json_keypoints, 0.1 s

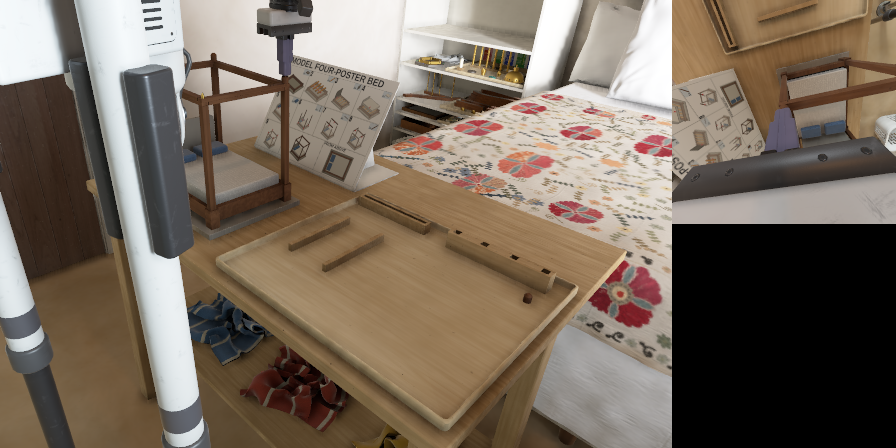R 737 113 327, 1 1 -100, -97 26 -1, 0. Base. Camera -175 -510 571, 77 40 -49, 49 -87 5
{"arm": {"points": [735.6, 111.8, 447.3, 746.7, 110.1, 327.4, 727.4, 115.2, 327.2]}, "base": [0.0, 0.0, 0.000]}

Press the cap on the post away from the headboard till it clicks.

{"arm": {"points": [736.8, 112.7, 436.9, 747.1, 111.0, 317.0, 727.7, 116.2, 316.9]}, "base": [0.1, 0.0, 0.000]}
